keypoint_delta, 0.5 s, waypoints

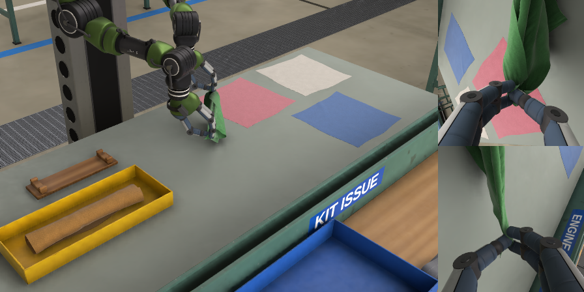R -13 817 1329, 62 79 0, 79 -62 -1, 0, tips 0 -6 145, 12 2 145, -12 2 146. L -11 817 1621, 62 79 0, -79 62 0, 0, tips 0 5 145, 12 -3 146, -12 -3 145. Base. Camera 1724, 1 54 84, 100 -2 0

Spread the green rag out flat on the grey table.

R454538500483511499485514499t500531479i500477487m500476485 L455538501483511501485514501t500470480i500524486m500523486
